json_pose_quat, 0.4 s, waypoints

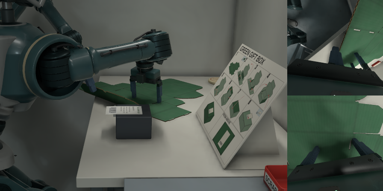R 546 -65 16, 11 3 -99, 26 -97 0, 107. L 375 63 56, 31 -18 -93, 95 0 32, 0. Base. Camera -475 -1098 487, 66 68 -30, 72 -69 2
{"right": {"position": [0.546, -0.065, 0.016], "rotation": [0.007, -0.990, -0.129, -0.057], "gripper": 0.107}, "left": {"position": [0.375, 0.063, 0.056], "rotation": [0.176, 0.707, 0.683, 0.048], "gripper": 0.000}, "base": [0.000, 0.000, 0.000]}

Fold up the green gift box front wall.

{"right": {"position": [0.545, -0.066, 0.000], "rotation": [0.005, -0.989, -0.135, -0.051], "gripper": 0.108}, "left": {"position": [0.438, 0.062, 0.057], "rotation": [0.196, 0.707, 0.679, -0.025]}}
